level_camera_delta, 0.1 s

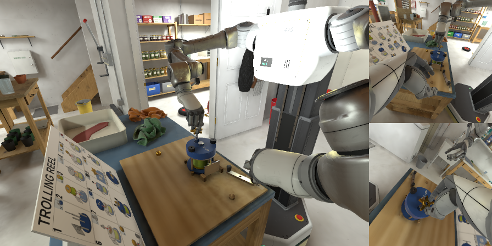R 29 323 625, -1 100 2, 44 2 -90, 8, tips 16 34 134, 16 68 135, 7 48 67, -11 46 60. L 193 285 316, 36 76 54, 83 0 -55, 36, tips 14 -25 134, 26 -76 135, 7 -76 136, -11 -43 71. Base. Camera 498, -2 43 90, 100 4 0

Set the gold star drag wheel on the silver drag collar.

R500509500500500500492t500514496i502487496m500500500r500499500 L500500500500500500501t500500500r500500499 B500500500
